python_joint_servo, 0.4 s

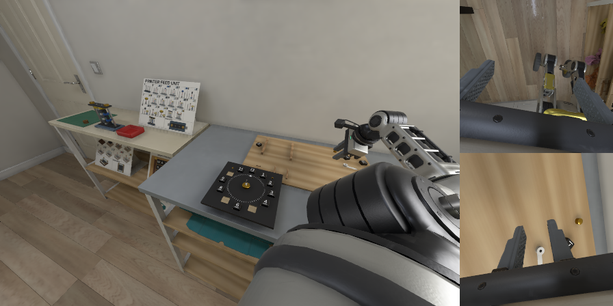R joints 120 137 -94 88 71 -75 109, 109 -742 75, 37 -36 -86, 25 -85 46, 31. L joints 135 59 -100 104 120 -112 49, 360 280 317, 0 0 -100, 0 -100 0, 110. Torso joints 376. Base. Head -49 34. Camera 98 -66 427, 54 -62 -57, -75 -66 0
right.servo_j([2.097, 2.399, -1.643, 1.545, 1.234, -1.309, 1.897])
right.gripper.move(0.031)
left.servo_j([2.364, 1.025, -1.752, 1.808, 2.103, -1.952, 0.851])
left.gripper.move(0.110)
torso.move(0.376)
base.move(0.000, 0.000, 0.000)
head.move(-0.851, 0.601)

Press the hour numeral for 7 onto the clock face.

right.servo_j([2.170, 2.251, -1.572, 1.092, 1.280, -1.340, 2.286])
